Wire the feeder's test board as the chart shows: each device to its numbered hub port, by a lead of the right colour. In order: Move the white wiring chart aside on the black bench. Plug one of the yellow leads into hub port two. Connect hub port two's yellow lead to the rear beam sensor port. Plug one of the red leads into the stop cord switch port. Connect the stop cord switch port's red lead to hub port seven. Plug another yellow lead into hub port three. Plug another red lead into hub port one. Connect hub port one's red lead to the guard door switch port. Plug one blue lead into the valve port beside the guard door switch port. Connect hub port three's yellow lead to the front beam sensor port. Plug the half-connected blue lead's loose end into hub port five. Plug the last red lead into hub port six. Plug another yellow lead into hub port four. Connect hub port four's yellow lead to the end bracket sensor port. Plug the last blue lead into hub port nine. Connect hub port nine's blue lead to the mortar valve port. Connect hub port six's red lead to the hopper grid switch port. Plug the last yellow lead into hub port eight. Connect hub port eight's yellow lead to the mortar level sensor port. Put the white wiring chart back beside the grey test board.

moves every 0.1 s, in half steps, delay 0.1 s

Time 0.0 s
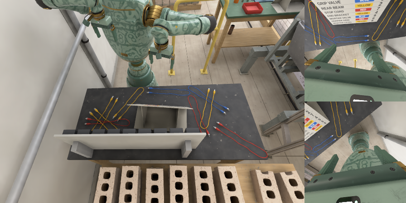C559 R422639443500600500408500539110e353588463 L501657403500600501408500539110e562620437

hold
B501503502
B504511509
R503500499 L503500499 B508521517
B513532526
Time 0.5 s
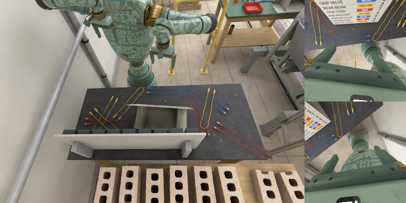C559 R425638441500600500407500538110e355588461 L504656403501600501407500538110e564620437

B516542533
B518550539
B520556544
B522561548
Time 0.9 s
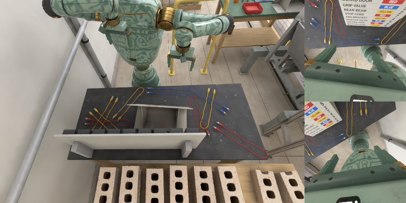C559 R447639426500600500404500528110e373588441 L530657396500600501404500528110e584620436

B523564550
B522563549
B522561548
B520557545
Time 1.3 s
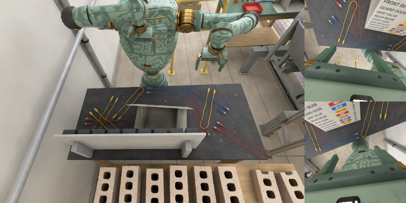C559 R477639410500600500401499516110e405588413 L562657391500600501401500516110e614620438

B518550539
B516544534
B512533526
B509523518
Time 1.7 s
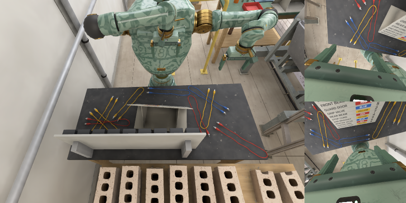C559 R506639400499600500400499504110e433588394 L593657391500600501400500504110e638620444

B505511509
hold
hold
hold
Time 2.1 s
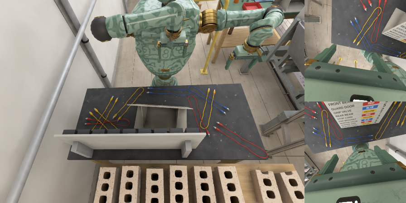C559 R514639398499600500400499501110e442588389 L601657391500600501400500501110e645620446

hold
hold
hold
hold
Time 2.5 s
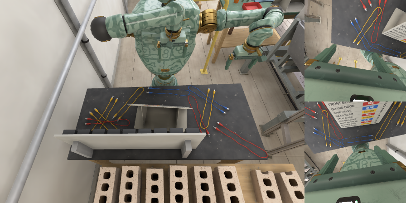C559 R514639398499600500400499501110e442588389 L601657391500600501400500501110e645620446

hold
hold
hold
R501500503501500498500
R501500507503502497500
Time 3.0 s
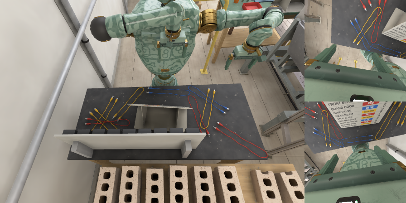C559 R514639398499600500400499501110e442588389 L601657391500600501400500501110e645620446

R506500511509502495500e494504498
R510500517513504490500e491508496
R512500523516506487500e487512494
R513498530520508485500e485514494
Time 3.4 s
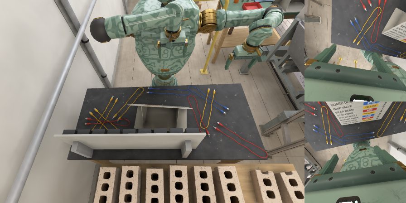C559 R515639400504600506400503503110e441589389 L601657391500600501400500501110e645620446

R518496534526510481500e482518492
R522492540531512479500e481524489
R524486545536514477500e479528489
R527476549542518474500e476530490
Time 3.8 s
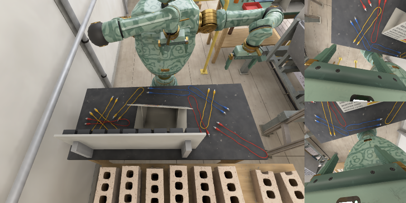C559 R519638407517596522402515511110e438592387 L601657391500600501400500501110e645620446

R530466550549522473500e472532490
R531454548555526474500e472536490
R531442544561530474500e469538491
R531430535568534475500e466542492
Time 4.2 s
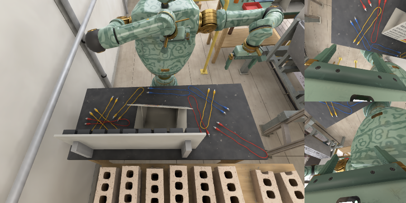C559 R525632417539579547409525533110e432598385 L601657391500600501400500501110e645620446

R526416526575538478500e461546494
R519410517583538486500e465546496
R508408506591538496500e466548498
R497412501600532511500e463546499
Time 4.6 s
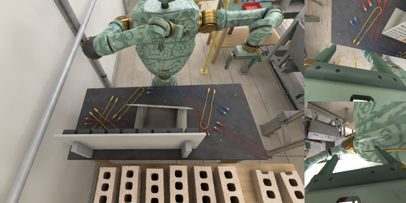C559 R530618423560548564423514562110e425607384 L601657391500600501400500501110e645620446

R483420504609524525500e463538504
R472430505615512537500e465536506
R465434505622502546500e466532509
R464438497626492552500e467530510
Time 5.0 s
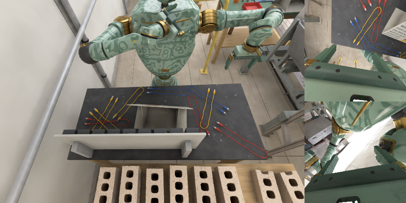C559 R528599423573502569443446562110e418614385 L601657391500600501400500501110e645620446

R464442489629484554500e467530512
R466448479631478555500e466528513
R470456469633472555500e468530514
R475466457636470554500e467532516
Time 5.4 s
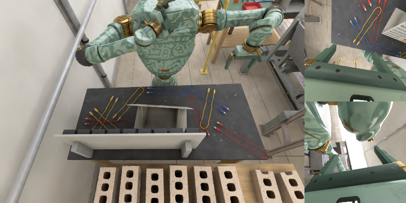C559 R521587421573469561473405484110e410619387 L601657391500600501400500501110e645620446

R483480434631476550500e465532520
R494504397623494547500e459540524
R499532362608516547500e457540529
R494558347587532546500e460540531
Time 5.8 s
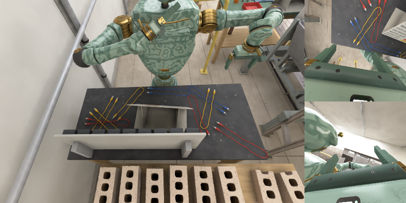C559 R518583407582452531510458410110e402626392 L601657391500600501400500501110e645620446

R481576352570540545500e465538531
R468592364565540546500e467538531
R451604381564536543500e466536533
R438612401562534542500e467530536
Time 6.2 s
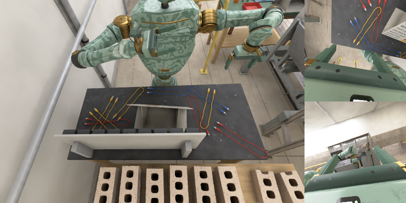C559 R516596380596473491493509401110e394633398 L601657391500600501400500501110e645620446

R427618418564532543500e470526535
R421616442563528540500e472520534
R416616463559526539500e474516535
R410610481558524538500e473512536
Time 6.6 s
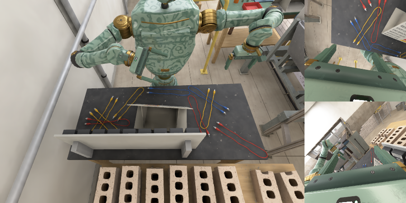C559 R500623359592518464460549422110e388639406 L601657391500600501400500501110e645620446

R408600497555520535500e476510535
R408592510550518535500e479508532
R409584519547516533500e483508530
R413572525543514532500e484504528
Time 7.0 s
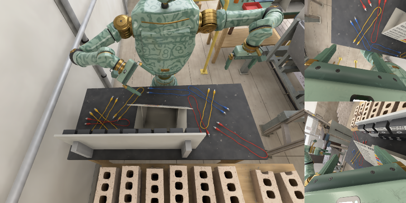C559 R481645358577554466436561453110e382642414 L601657391500600501400500501110e645620446

R415564531539512530500e484502528
R418554534536510529500e487500525
R424544535532506527500e489500521
R428536534528506525500e489500519
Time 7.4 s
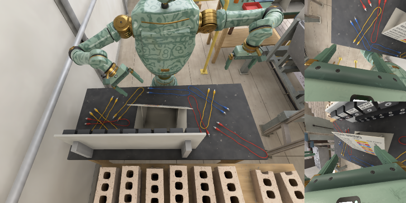C559 R463658365560577479420556477110e379643420 L601657391500600501400500501110e645620446

R434530532523504523500e492500518
R439524530521504522500e494500515
R447518527518504519500e494496513
R454516521515502515500e492496514
